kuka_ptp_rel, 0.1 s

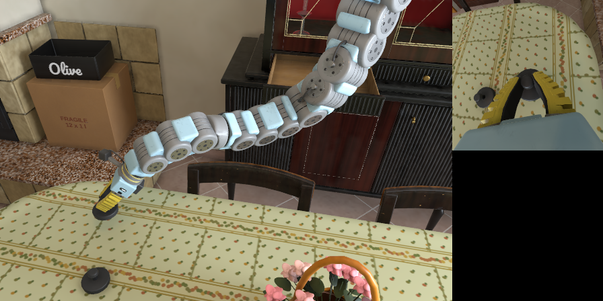R joints -5 9 16 19 10 -23 -152, 791 -211 116, 60 -32 -73, -48 -88 0, 19. Torso joints 334. Base. Camera 866 534 810, -43 -67 -61, -84 54 1

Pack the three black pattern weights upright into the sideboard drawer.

PTP_REL {A1 0.11, A2 -0.04, A3 0.05, A4 0.02, A5 0.11, A6 0.01, A7 -0.10}
GRIP(5.5)
SET_base({forward -9.6, left 9.8, turn_left -0.66})
